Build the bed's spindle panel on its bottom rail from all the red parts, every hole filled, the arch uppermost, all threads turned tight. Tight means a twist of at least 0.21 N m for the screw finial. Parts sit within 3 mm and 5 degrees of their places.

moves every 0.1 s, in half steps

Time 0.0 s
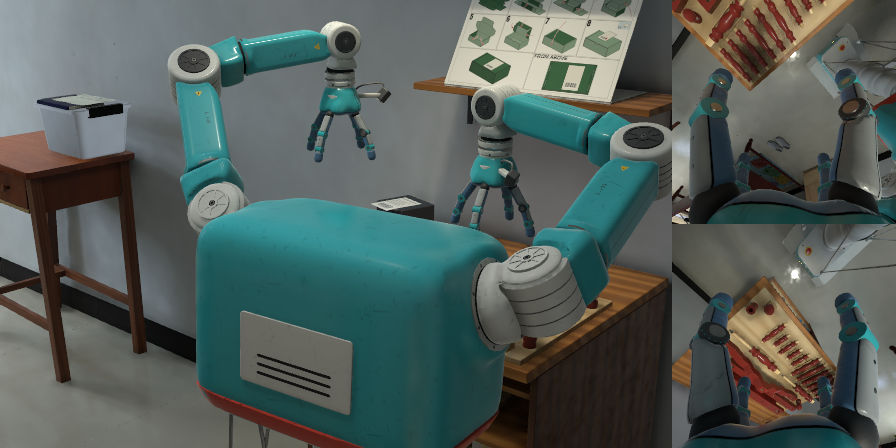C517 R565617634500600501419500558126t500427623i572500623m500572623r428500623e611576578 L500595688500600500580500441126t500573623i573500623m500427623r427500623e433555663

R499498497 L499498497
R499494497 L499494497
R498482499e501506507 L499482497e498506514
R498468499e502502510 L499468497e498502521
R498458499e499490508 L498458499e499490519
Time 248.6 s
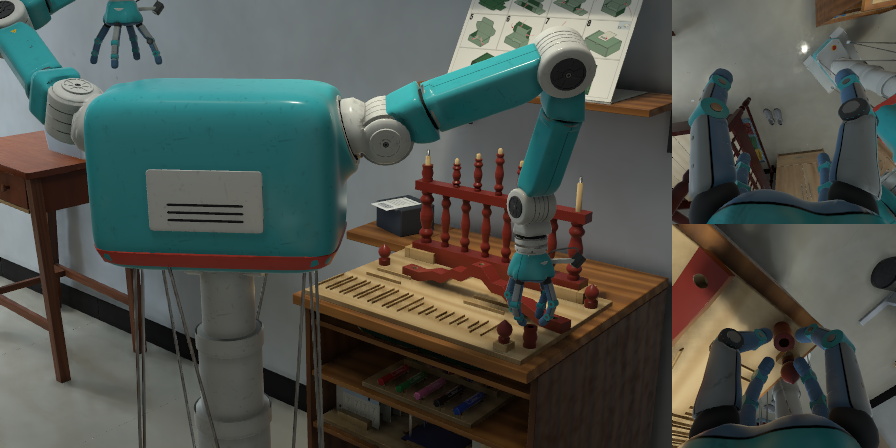C517 R588667644503600491428496431038t500474623i526500623m500525623r475500623e590545624 L384557753500600500599500487126t500573623i573500623m500427623r427500623e335537710

R501524498500500500500
R499520497
R501512498
hold
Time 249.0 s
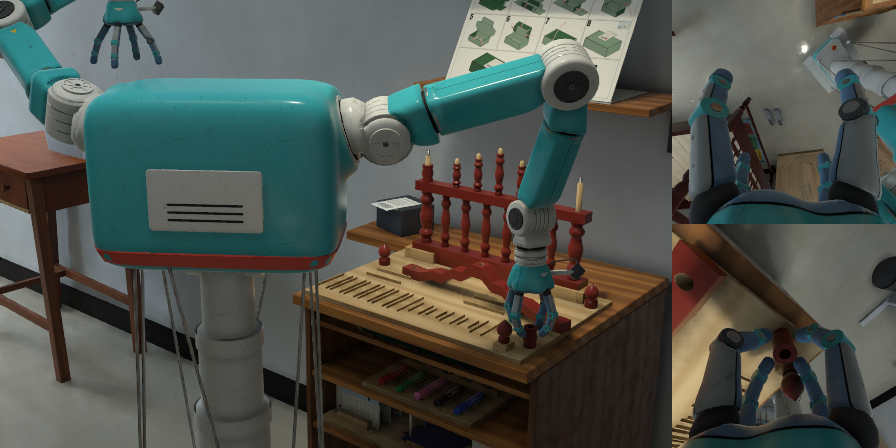C517 R588672644503600491428495431038t500474623i526500623m500525623r475500623e592550625 L384557753500600500599500487126t500573623i573500623m500427623r427500623e335537710

hold
hold
Rt500505500i495500500m500496500r505500500
hold
Rt500505500i495500500m500496500
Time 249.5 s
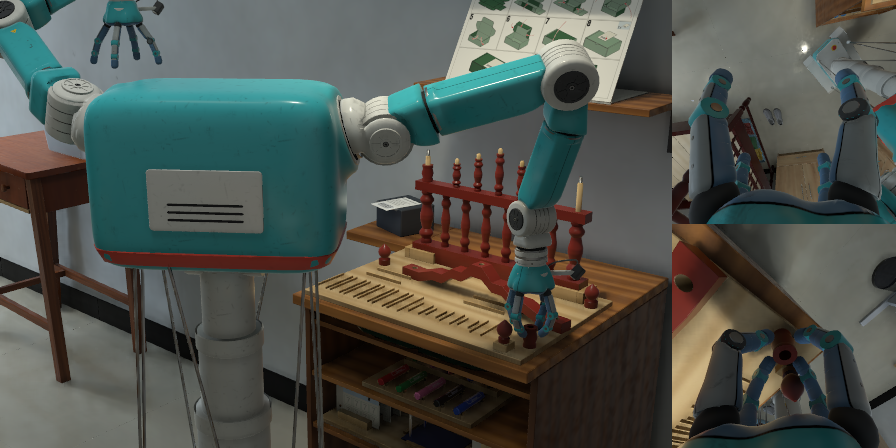C517 R588672644503600491428495431034t500476623i524500623m500524623r476500623e592550625 L384557753500600500599500487126t500573623i573500623m500427623r427500623e335537710

Rt500505500i495500500m500495500r505500500
Rt500505500i495500500r505500500
Rt500505500i495500500m500495500r505500500
Rt500501499i498500499m500499499r502500499
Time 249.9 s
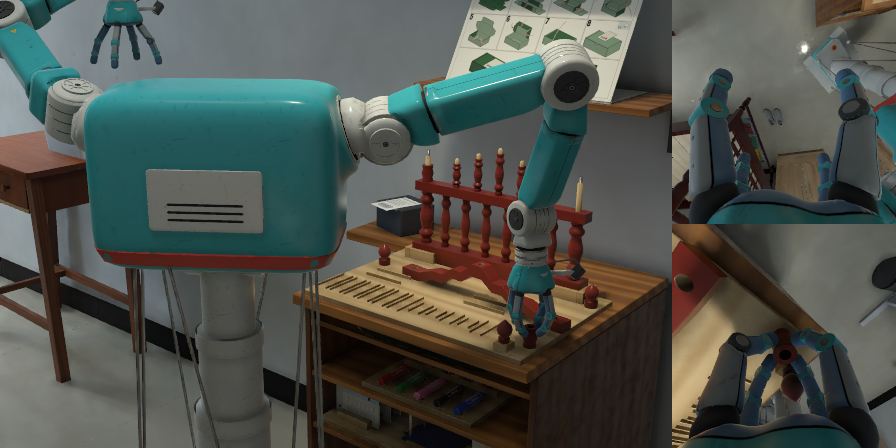C517 R588672644503600491428496431025t500482624i519500624m500520623r481500624e592550625 L384557753500600500599500487126t500573623i573500623m500427623r427500623e335537710

Rt500505497i491500496m500491496r509500496
Rt500510494i484500491m500484492r516500491
Rt500514493i480500489m500480490r520500489
R500490500t500513494
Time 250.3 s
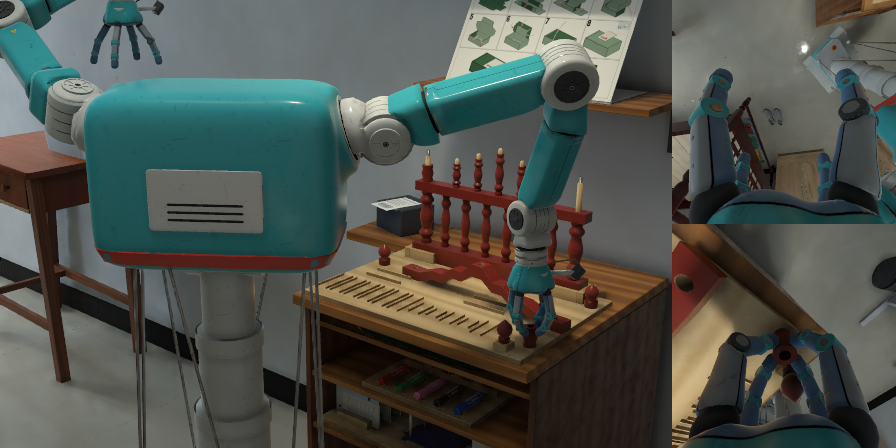C517 R588672644503600491428495431022t500483622i518500623m500518622r482500623e592550625 L384557753500600500599500487126t500573623i573500623m500427623r427500623e335537710

R500476500m500482491
R500462500
R499452502
R498452504
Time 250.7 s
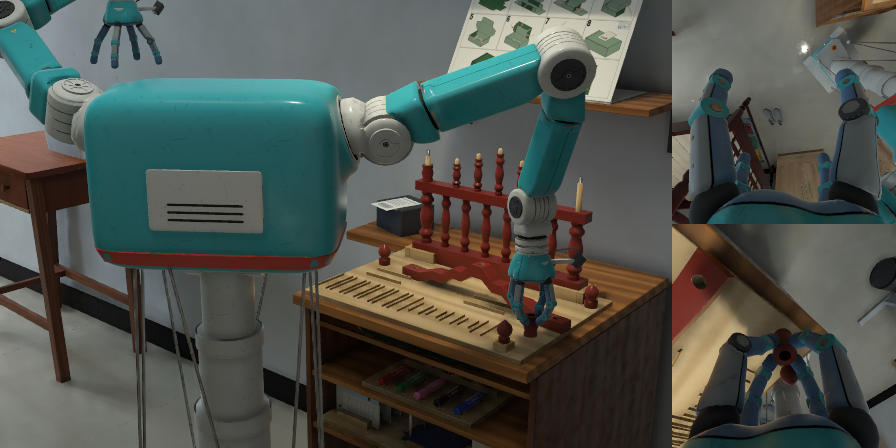C517 R588666644503600491428495431022t500483622i517500623m500518622r483500623e589543624 L384557753500600500599500487126t500573623i573500623m500427623r427500623e335537710

R498460504
R497474501
hold
hold
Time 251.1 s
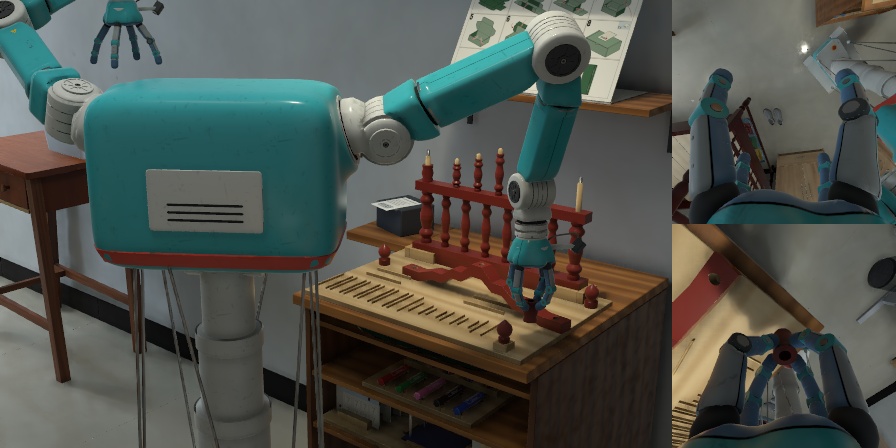C517 R587659645503600491428496431022t500483622i517500623m500518622r483500623e587538623 L384557753500600500599500487126t500573623i573500623m500427623r427500623e335537710

hold
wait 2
R503498499
hold
R500498500
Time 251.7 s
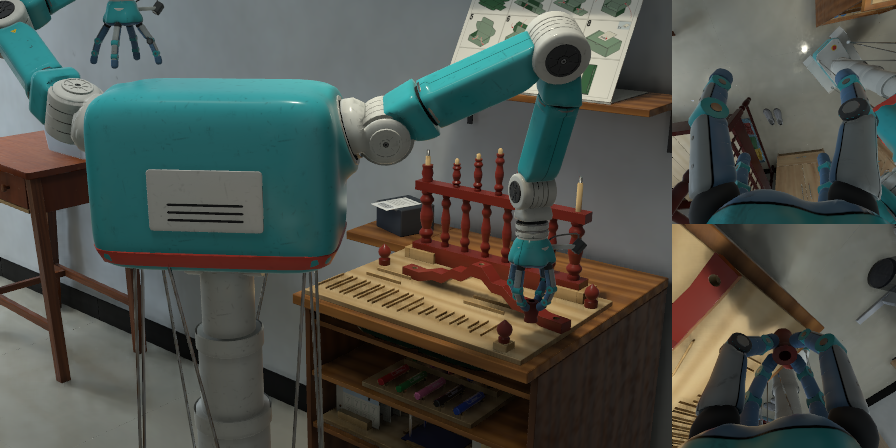C517 R588659645503600491428495431022t500483622i517500623m500518622r483500623e587539623 L384557753500600500599500487126t500573623i573500623m500427623r427500623e335537710

hold
hold
R505488509500510500500
R511478520503522499500
R517472527503528499500
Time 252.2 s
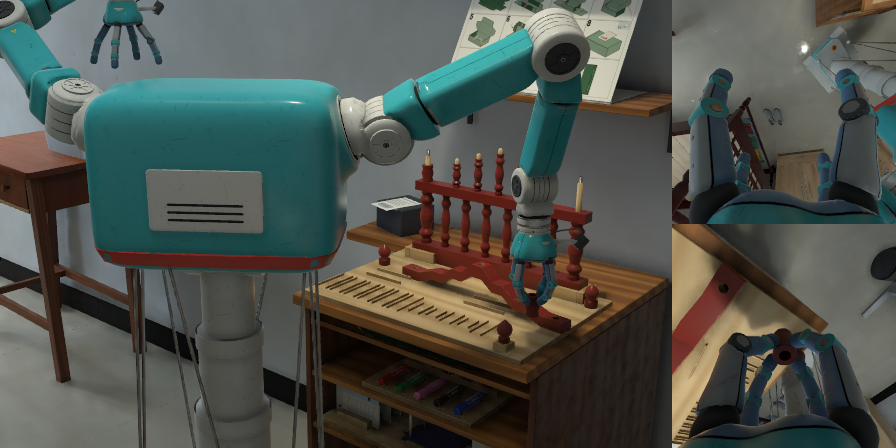C517 R589657648502600491421496439022t500483622i517500623m500518622r483500623e586537622 L384557753500600500599500487126t500573623i573500623m500427623r427500623e335537710

R519470527503532499500
R520468530501534498500
R521466533503536499500
R520464534503536499500
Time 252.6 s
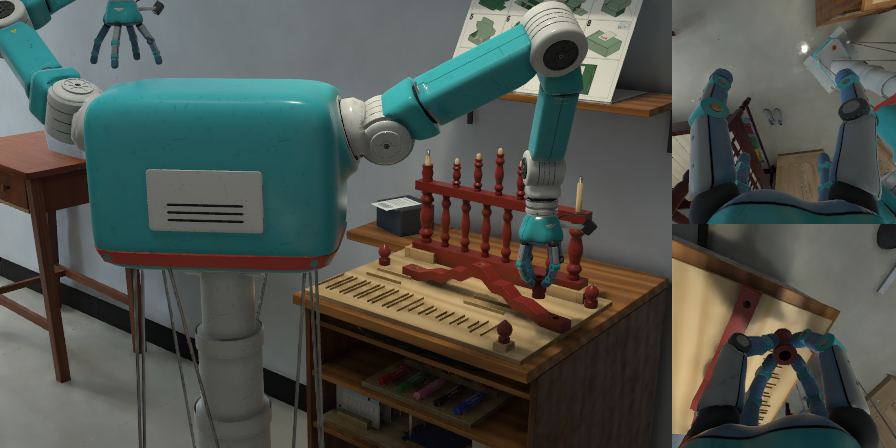C517 R594650655500600492408497461022t500483622i517500623m500518622r483500623e585535621 L384557753500600500599500487126t500573623i573500623m500427623r427500623e335537710

R519464532503536499500
R519464532503534499500
R521466533503536499500
R521466533503536499500e500504494
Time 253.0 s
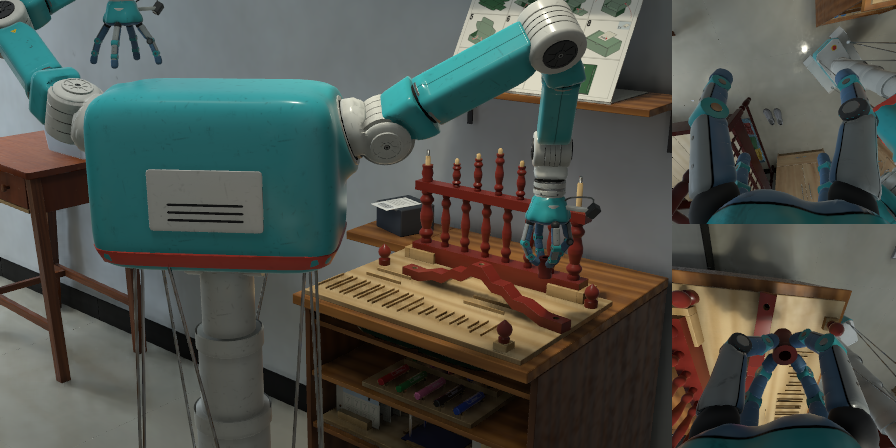C517 R598643662499600494401499487022t500483622i517500623m500518622r483500623e584534620 L384557753500600500599500487126t500573623i573500623m500427623r427500623e335537710

R521466533500536500500
R521466533500536500500
R519466532503536499500
R519464532503534497500
